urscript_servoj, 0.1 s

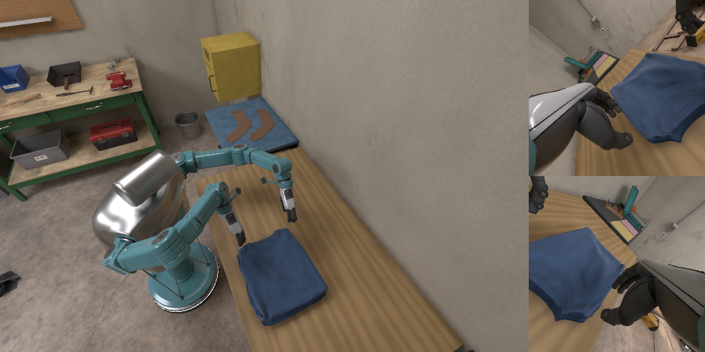R joints 142 5 -105 101 99 -102 136, 481 -38 999, 2 -1 -100, 66 -75 2, 44, tips 15 17 124, 21 76 126, 5 76 126. L joints 105 27 -68 66 95 -72 -20, 666 107 994, 4 -6 -100, -52 85 -7, 44, tips 15 -17 124, 21 -77 126, 4 -76 125. Torso joints 178. Base. Camera 704 -497 1924, -15 65 -75, 98 20 -2
servoj([2.4753, 0.0871, -1.8339, 1.7671, 1.7260, -1.7721, 2.3794]) # right
rq_move(137) # right
set_thumb([0.015, 0.017, 0.124]) # right
set_index([0.021, 0.076, 0.126]) # right
set_middle([0.005, 0.076, 0.126]) # right
servoj([1.8342, 0.4640, -1.1797, 1.1447, 1.6564, -1.2590, -0.3575]) # left
rq_move(137) # left
set_thumb([0.015, -0.017, 0.124]) # left
set_index([0.021, -0.077, 0.126]) # left
set_middle([0.004, -0.076, 0.125]) # left
set_torso([0.178])
set_base([0.000, 0.000, 0.0000])

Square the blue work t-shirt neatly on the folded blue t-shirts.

servoj([2.4702, -0.0387, -1.8866, 1.8078, 1.6549, -1.7908, 2.4814]) # right
rq_move(138) # right
servoj([1.6991, 0.5953, -1.1131, 1.3233, 1.6806, -1.1178, -0.3920]) # left
set_middle([0.004, -0.077, 0.125]) # left
set_base([0.000, 0.000, 0.0002])
